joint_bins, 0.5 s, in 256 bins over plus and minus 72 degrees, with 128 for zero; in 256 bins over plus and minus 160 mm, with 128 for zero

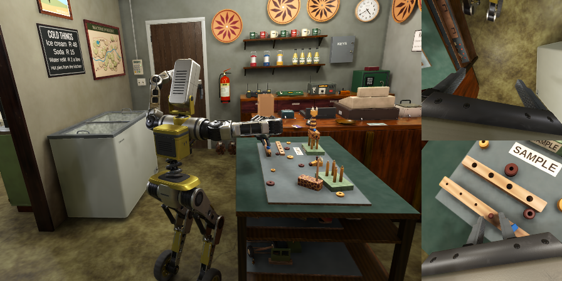R joints 102 69 -107 114 -116 70 69, 491 -343 65, 47 -16 -87, -31 -95 0, 31. L joints 149 23 -129 67 141 -104 32, 448 191 368, 0 0 -100, 0 100 0, 110. Torso joints 347. Base. Camera -1117 -907 635, 81 50 -30, 52 -86 -5

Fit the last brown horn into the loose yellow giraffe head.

128 129 128 128 128 127 128 0 128 128 128 128 128 128 128 255 128 128 128 128
